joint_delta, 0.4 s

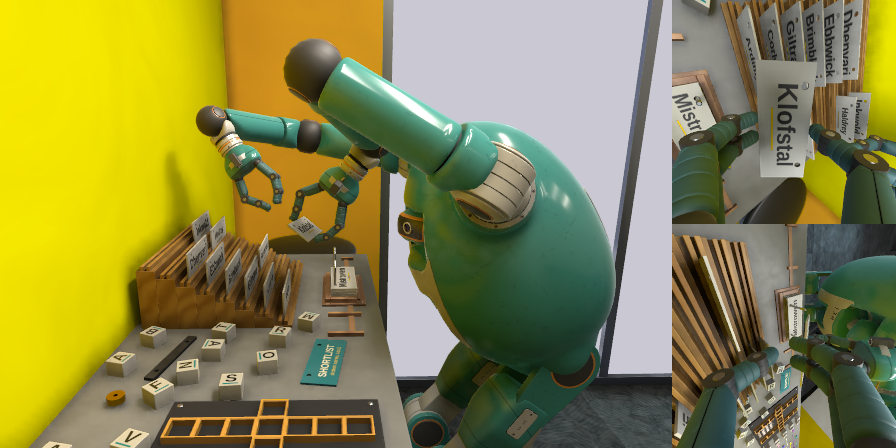R joints 113 60 -68 79 134 -110 -116, 458 -142 198, -57 25 -78, -80 5 60, 11, tips 0 -15 145, 12 14 146, -12 14 147. L joints 148 29 -89 129 -101 86 118, 371 -66 157, 62 -5 -78, 75 -26 61, 55, tips 0 36 146, 12 -35 147, -12 -36 146. Torso joints 384. Base. Camera 367 946 414, -5 -97 -24, -100 6 -1

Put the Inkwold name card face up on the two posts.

R562507456460374519408500t500500500i500500500m500499500 L461512544454619474464498t500499500i500501500m500500500 T501 B500500500
